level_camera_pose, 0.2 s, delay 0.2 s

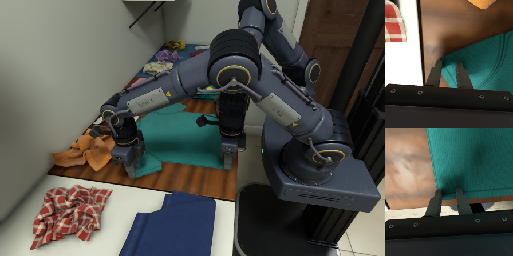R 98 535 522, 0 100 0, 20 0 98, 26. L -194 535 495, 0 100 0, 21 0 98, 26. Base. Camera 1349, -2 61 80, 100 3 0
R524634380500600500520500598026 L451634374500600500521500598026 B500500500

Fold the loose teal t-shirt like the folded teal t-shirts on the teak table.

R525634381500600500520500598016 L452634374500600500521500598016
